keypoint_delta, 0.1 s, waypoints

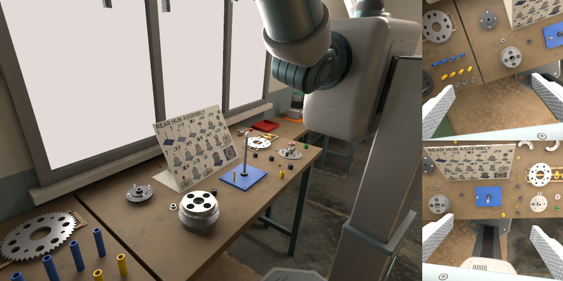R 133 -127 970, 0 100 0, 78 0 63, 128. L -165 -69 613, 1 100 0, 78 -1 63, 128. Base. Camera 579, 0 40 92, 100 -1 0

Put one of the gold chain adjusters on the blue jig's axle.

R503505506500499499500500499 L502499502500501500500500500 B500500500
